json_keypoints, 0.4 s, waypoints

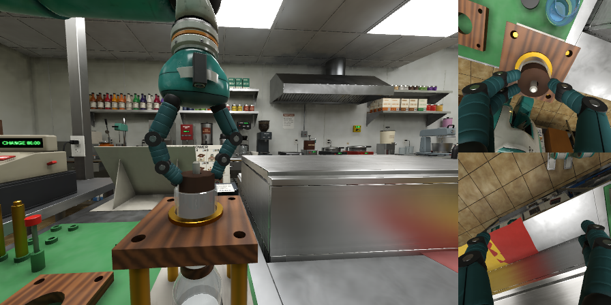R 378 -321 359, 0 0 -100, 0 100 0, 126, tips 0 -75 146, 12 74 147, -12 74 147. L 376 139 244, 0 0 -100, 61 -79 0, 37, tips 0 27 145, 12 -27 146, -12 -27 146. Base. Head 19 4. Camera 195 30 282, 94 33 -7, 33 -95 0
{"right": {"points": [378.1, -321.3, 479.5, 377.5, -394.0, 359.2, 377.5, -247.9, 359.7], "thumb": [0.0, -74.9, 145.6], "index": [11.5, 73.6, 146.7], "middle": [-11.5, 73.7, 146.7]}, "left": {"points": [376.5, 139.1, 364.0, 393.8, 115.9, 244.1, 358.9, 161.4, 244.0], "thumb": [0.0, 27.4, 144.7], "index": [11.5, -26.8, 146.2], "middle": [-11.5, -27.3, 146.2]}, "base": [0.0, 0.0, 0.000], "head": [0.333, 0.065]}

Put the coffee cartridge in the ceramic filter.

{"right": {"points": [377.9, -321.4, 479.7, 377.4, -394.1, 359.4, 377.3, -248.0, 359.9]}, "left": {"points": [376.5, 139.0, 356.4, 394.2, 115.4, 236.5, 358.7, 161.8, 236.4], "thumb": [0.0, 28.7, 144.8], "index": [11.5, -27.8, 146.2], "middle": [-11.5, -28.3, 146.2]}, "base": [-0.1, 0.1, 0.000]}
